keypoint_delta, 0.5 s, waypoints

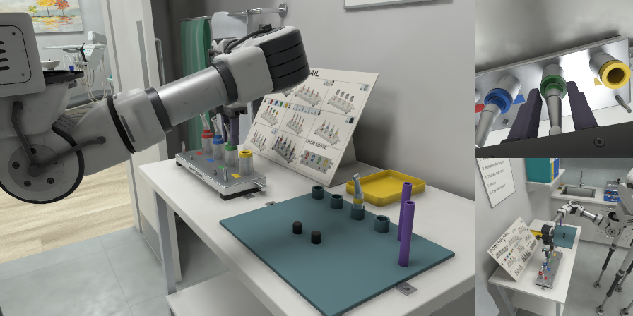R -29 269 957, 0 100 0, 47 0 -88, 32. Base. Camera 370, -1 32 95, 100 5 0

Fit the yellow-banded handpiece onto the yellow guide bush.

R500470500498499504502499496 B500500500
